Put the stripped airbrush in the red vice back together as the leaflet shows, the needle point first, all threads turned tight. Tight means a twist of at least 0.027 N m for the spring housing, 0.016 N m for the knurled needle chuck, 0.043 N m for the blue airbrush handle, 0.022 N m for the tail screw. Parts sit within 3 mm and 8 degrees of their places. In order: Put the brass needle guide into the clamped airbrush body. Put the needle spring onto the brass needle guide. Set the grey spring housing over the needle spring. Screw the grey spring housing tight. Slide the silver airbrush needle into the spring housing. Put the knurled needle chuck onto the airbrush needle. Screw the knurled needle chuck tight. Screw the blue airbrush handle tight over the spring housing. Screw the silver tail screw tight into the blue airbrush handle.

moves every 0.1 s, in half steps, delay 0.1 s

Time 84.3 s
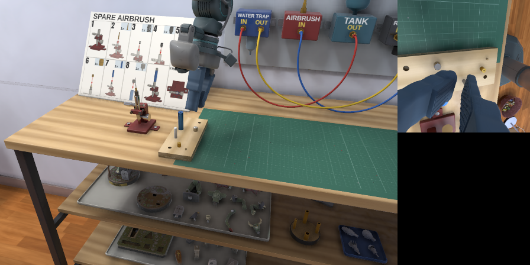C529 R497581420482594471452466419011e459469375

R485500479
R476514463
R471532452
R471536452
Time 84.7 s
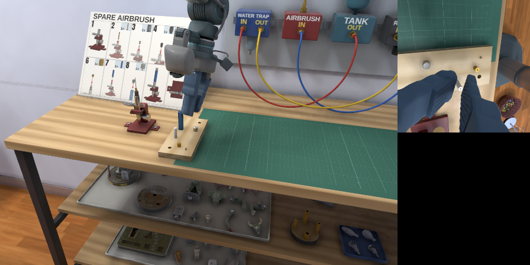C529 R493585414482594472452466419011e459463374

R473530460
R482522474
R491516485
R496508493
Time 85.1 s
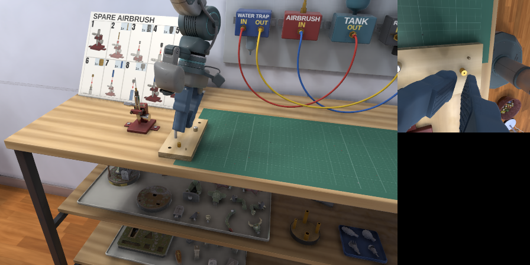C529 R489590408482594471452466419011e459461373

hold
hold
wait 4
R500486504
R507472515
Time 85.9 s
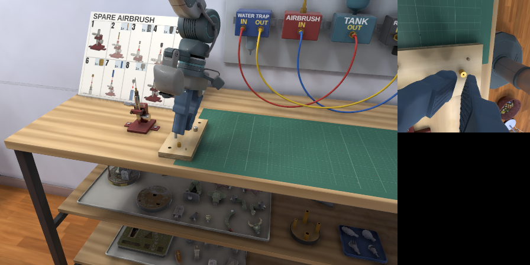C529 R489590408482594471452466419011e459461373

R517462532
R526462543
R527466544
R521470539
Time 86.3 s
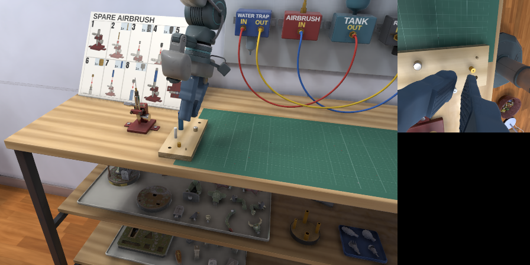C529 R494583416482594471452466419011e459465374

R513482525
R508490516
hold
hold
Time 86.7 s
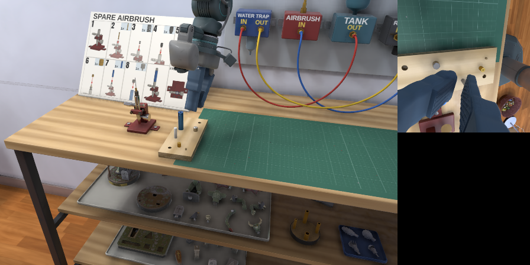C529 R497581420482594471452466419011e459469375

hold
hold
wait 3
R494498490
R487500478
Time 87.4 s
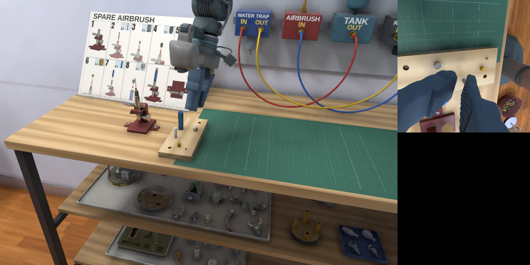C529 R496581420482594471452466419011e459468375

R477516462
R468532451
R469536453
R476530461499500498500
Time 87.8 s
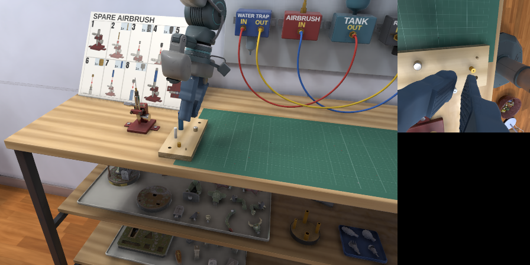C529 R491587411482594471452466419011e459462374

R483522473
R488516484
R493508492
hold
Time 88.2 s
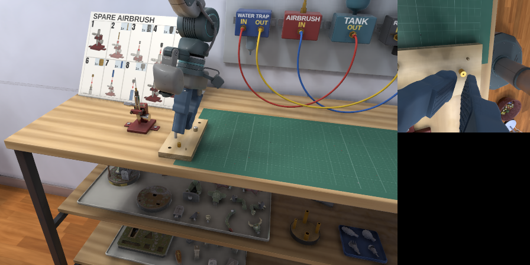C529 R489591407483594471452466419011e459461374

R499498498
hold
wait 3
R501484506
R507472515
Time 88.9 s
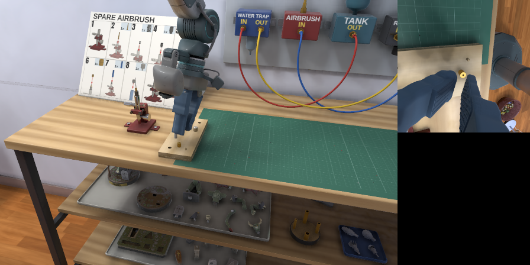C529 R489591407483594471452466419011e459461374

R517462532
R524462544
R527464544
R523470538
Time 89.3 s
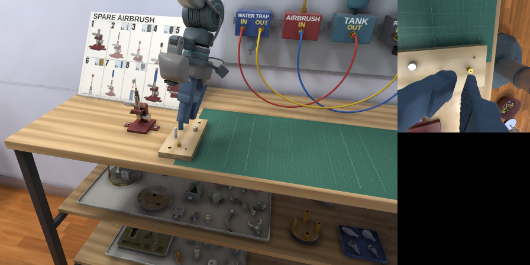C529 R494584415483594471452466419011e459464374

R514482527
R508492516
hold
hold
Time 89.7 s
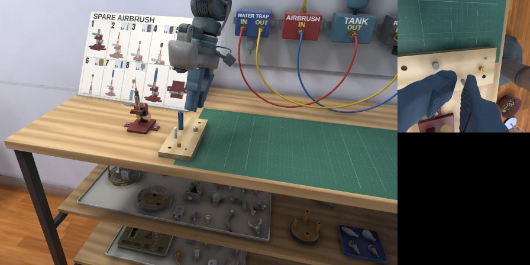C529 R497581420483594471452466419011e459469375

hold
hold
hold
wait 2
R492496491
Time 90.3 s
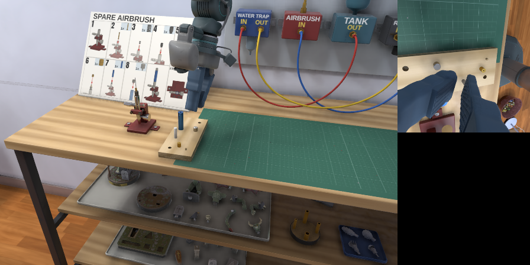C529 R497581420483594471452466419011e459468375

R485500479
R477514462
R471532452
R469536453
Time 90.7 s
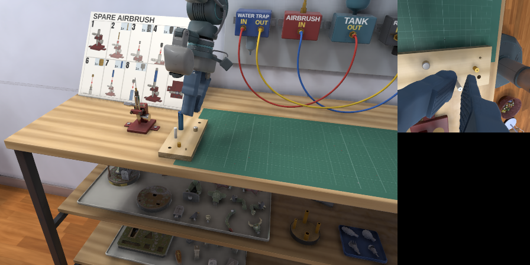C529 R493585414483594471452466419011e459463374

R473532460
R482522474
R491516485
R496508493
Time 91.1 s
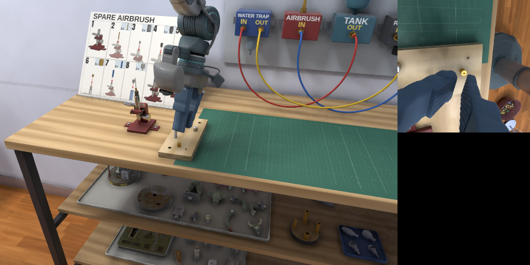C529 R489590408483594471452467419011e459461374

hold
hold
hold
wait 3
R501484506
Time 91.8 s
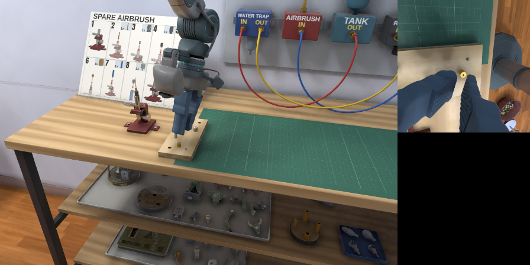C529 R489591407483594471452466419011e459462374

R507472515
R517462532
R523462542
R525464546
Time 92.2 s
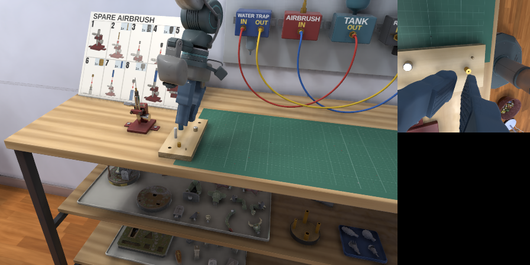C529 R493585414483594471452466419011e459463374

R523470538
R516482526
R508492516
R501498506
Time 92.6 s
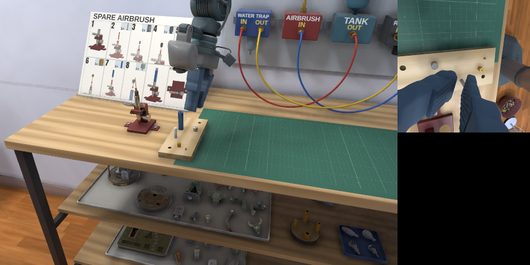C529 R497581420483594471452466419011e459468375

hold
hold
hold
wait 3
R492498491
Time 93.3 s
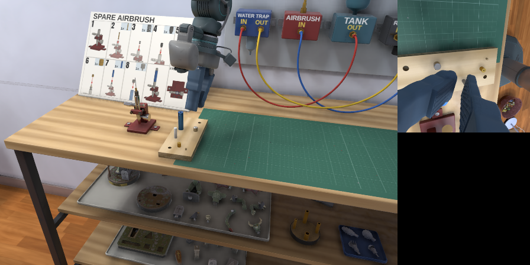C529 R497581420483594471452466419011e459468375

R485500479
R477514462
R471532452
R471536452
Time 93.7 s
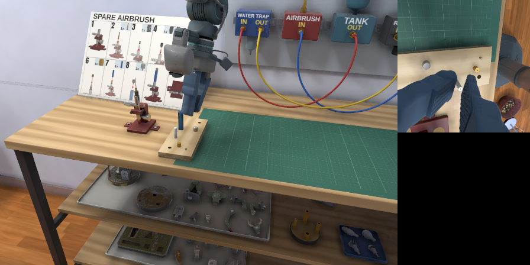C529 R492586412483594471452466419011e459463374

R473530460
R482522474
R488516484
R495508491
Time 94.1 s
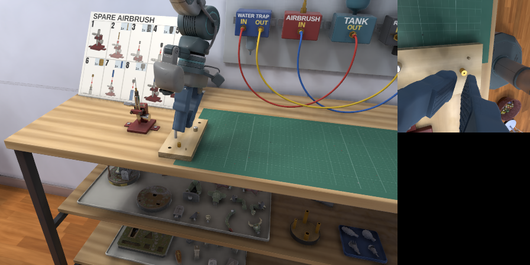C529 R489590408483594471452466419011e459461374

hold
hold
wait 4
R501486506
R507472515
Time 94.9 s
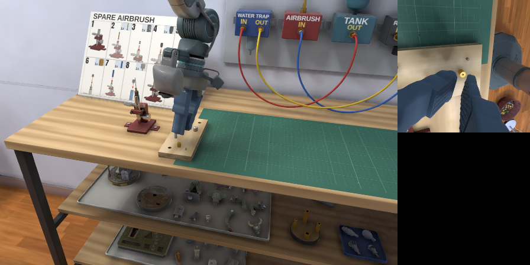C529 R489590408483594471452466419011e459461374

R517462532
R526460543
R527466544
R521472539
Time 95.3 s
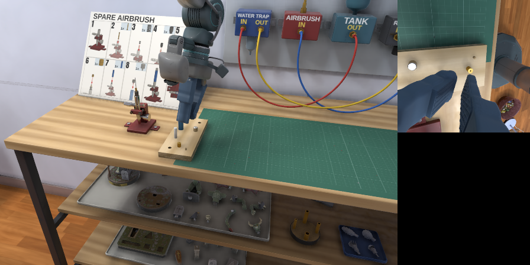C529 R494584415483594471452466419011e459464374

R514482527
R508490516
R503496505
hold
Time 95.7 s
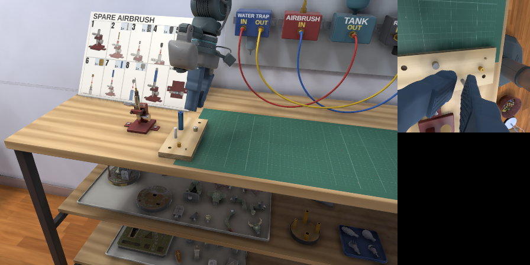C529 R497581420483594471452466419011e459468375

hold
R497498499
hold
hold
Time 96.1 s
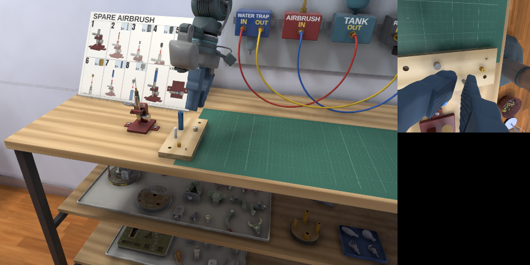C529 R497581420483594471452466419011e459469375

hold
R493496488
R487500478
R476516463
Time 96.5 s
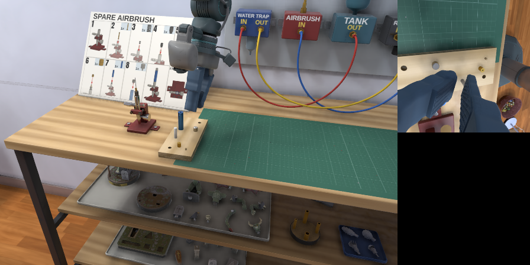C529 R496581418483594471452466419011e459466375

R468532451
R469536453
R476530461
R483522473
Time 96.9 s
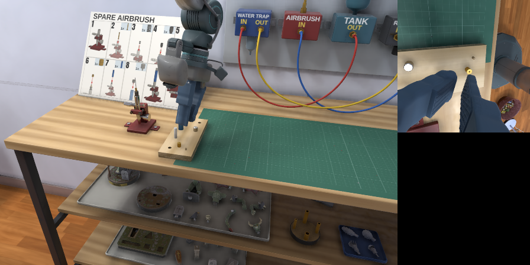C529 R490588409483594471452466419011e459461374

R488516484
R493508492
hold
hold
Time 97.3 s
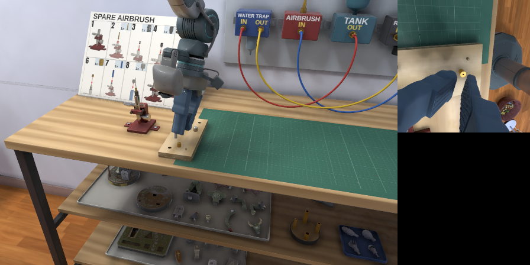C529 R489591407483594471452466419011e459461374

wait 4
R501486506
R507472515
R519462531
R526462543
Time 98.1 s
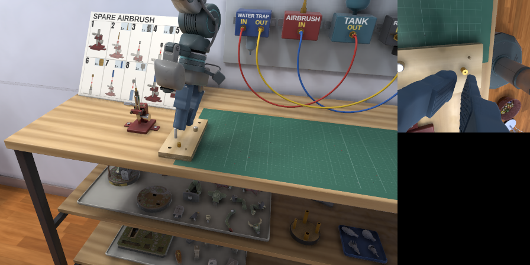C529 R491586411483594471452466419011e459461374

R525466546
R521470539
R514482527
R509490515
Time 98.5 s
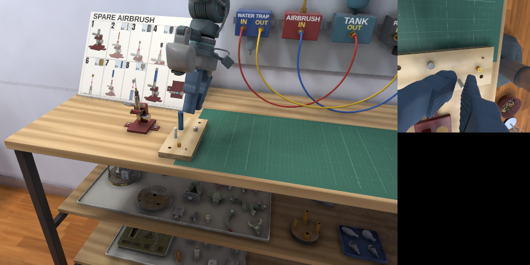C529 R496581419483594471452466419011e459467375

R501498506
hold
R497496499
R499496498
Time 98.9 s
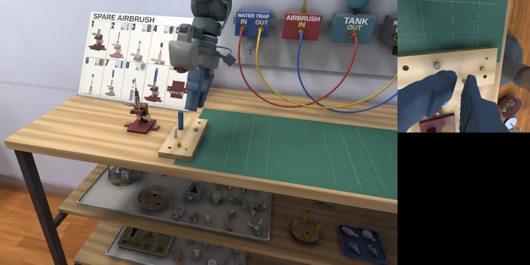C529 R497581420483594471452466419011e459469375

hold
hold
hold
R491498489
R485500479
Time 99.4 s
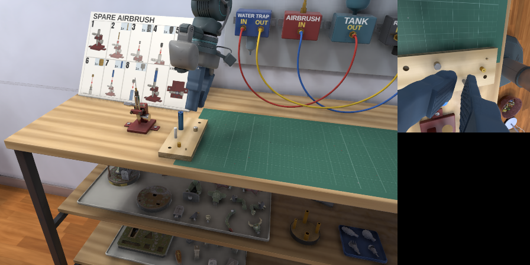C529 R496581420483594471452466419011e459468375

R477514462
R471532452
R471538452
R474532462
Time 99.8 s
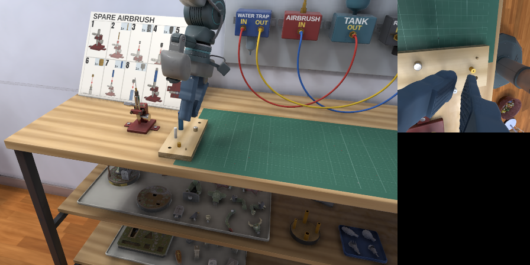C529 R491587411483594471452466419011e459462374

R482522474
R490514483
R495506491
hold
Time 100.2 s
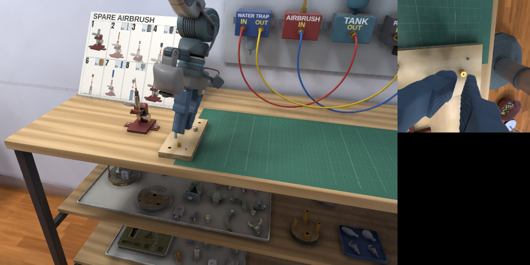C529 R489591407483594471452466419011e459461374

R497498499
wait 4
R495510491
R491522485
R489526481498498501500
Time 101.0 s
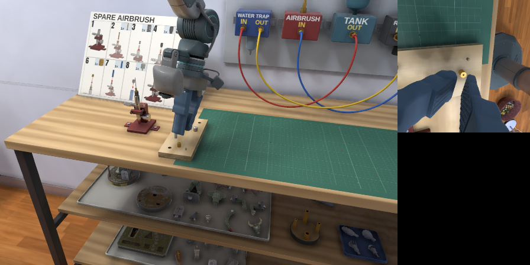C529 R489593406483594471452466419011e459463374

R492520486
R493518492
R494518494
R492514491
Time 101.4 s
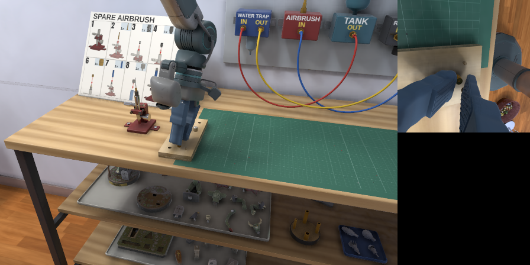C529 R487598404483594470453465419011e460466374

R492508486
R489502481
R485498479
R484498477
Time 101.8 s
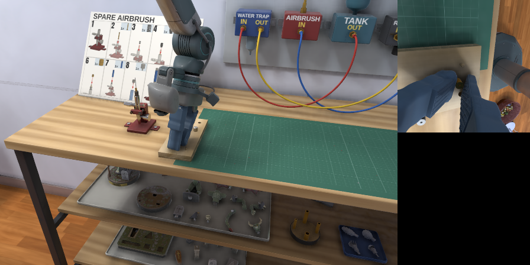C529 R486599401483594470453466419011e460464374

R484498477
R486498476
R486498476500500500500
R491500485505500497500
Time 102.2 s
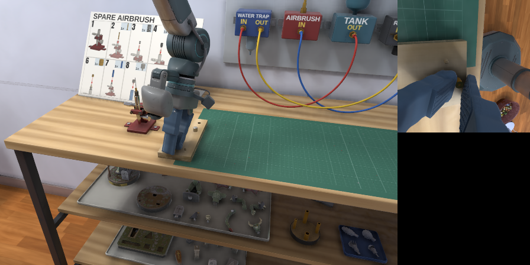C529 R483599397483594471452466419011e460460373

R493502492510500494500
R497502499517500490500
R498502501522500487500
R498502501522500487500
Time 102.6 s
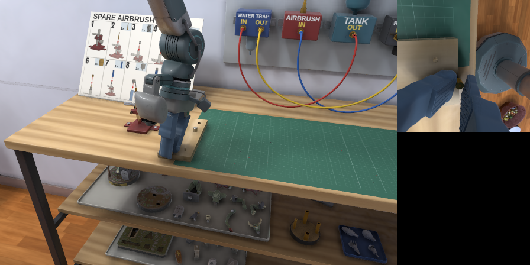C529 R482600396488597479451476416011e460454371

R498502501519500489500
R501500502514500492500
R500500500509500495500
hold
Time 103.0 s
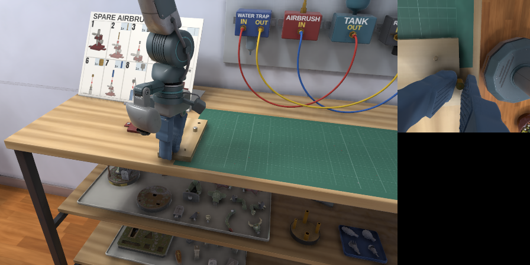C529 R483601396495600492450490414011e460450370

hold
hold
R497498499500500500496
hold
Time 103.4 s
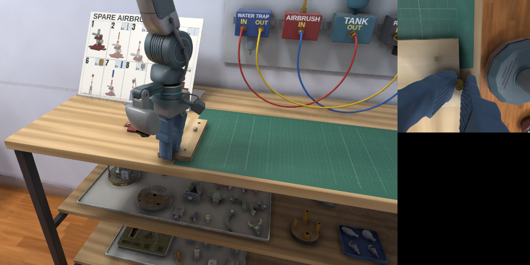C529 R483601396495600492450491414010e460450370

R497498499500500500496
hold
hold
hold
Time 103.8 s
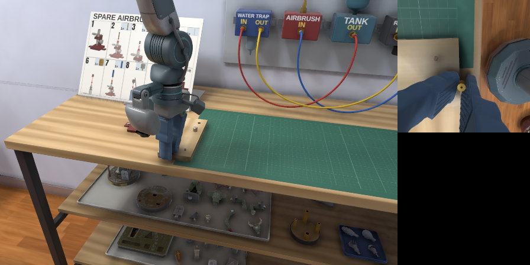C529 R482601396495600492450491414008e460450370

hold
hold
R500478500
R498458501
R492430510
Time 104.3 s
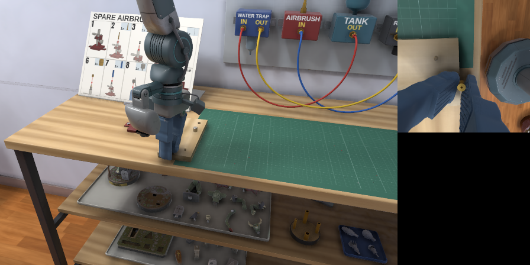C529 R483599396495600492450491414008e459447369

R481416523502502499500
R468412544502504499500
R455420562502504499500
R451426573502504499500
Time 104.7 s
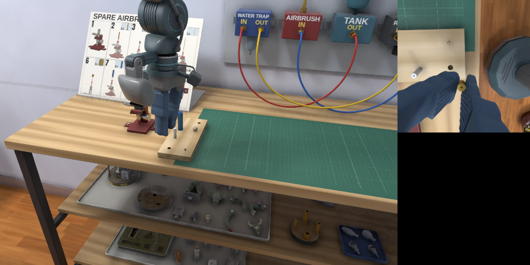C529 R478582403496600494448493415008e451434369

R450430576502504499500
R450430574502504499500
R451430572502504499500
R454432568504504499500
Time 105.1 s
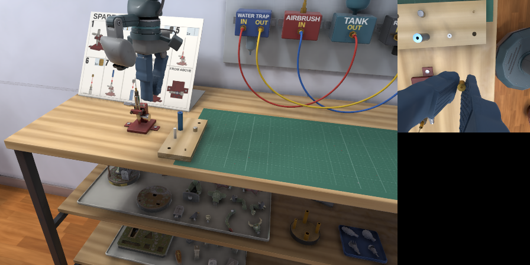C529 R468568418497600495445494416008e440426372

R457440565
R461454557503502501500
R468472546502502499500
R479494526502502499500
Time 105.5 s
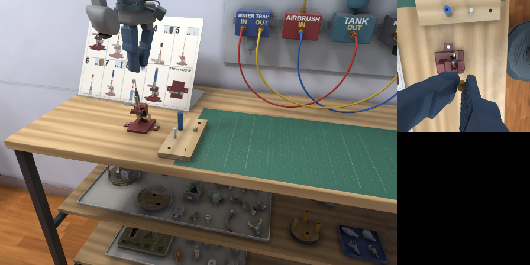C529 R459557432498600497444496417008e432424374

R491508511
R498510501
hold
hold
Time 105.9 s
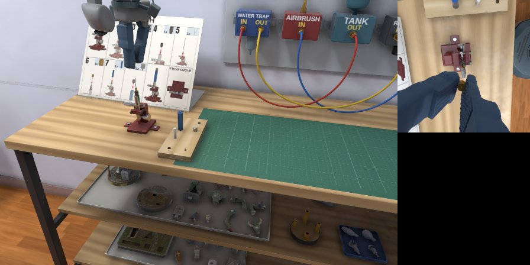C529 R457558435498600497443497418008e432425375

hold
hold
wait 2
R499508496500500497500
R498520494498500494500
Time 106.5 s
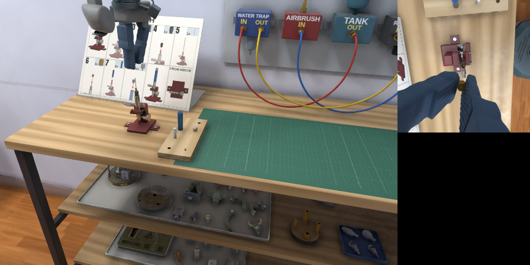C529 R457559434499600497443497418008e432425375

R498526490497500492500
R499524491498500494500
R498518494499500496500
R499514496
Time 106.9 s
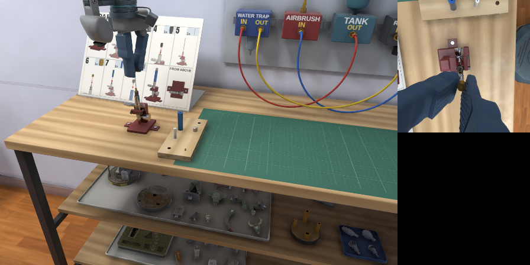C529 R457565433503600496443498418008e431428377

hold
hold
hold
hold
R499498498
